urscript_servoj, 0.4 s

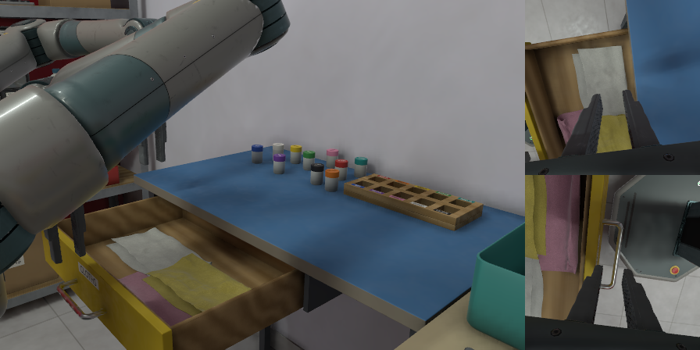R joints 115 -6 -97 135 101 -66 47, 254 74 784, 1 0 -100, -100 0 -1, 28. L joints 112 47 -95 119 108 -92 -18, 500 223 877, 0 0 -100, 100 1 0, 30. Torso joints 485. Base. Camera 32 -687 1155, 63 72 -30, 76 -65 1
servoj([2.0074, -0.1058, -1.6972, 2.3617, 1.7630, -1.1521, 0.8265]) # right
rq_move(198) # right
servoj([1.9500, 0.8205, -1.6605, 2.0841, 1.8867, -1.6129, -0.3058]) # left
rq_move(195) # left
set_torso([0.485])
set_base([0.000, 0.000, 0.0000])

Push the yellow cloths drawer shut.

servoj([2.0025, -0.1158, -1.7013, 2.3757, 1.7525, -1.1452, 0.8502]) # right
set_base([0.000, 0.000, 0.0002])
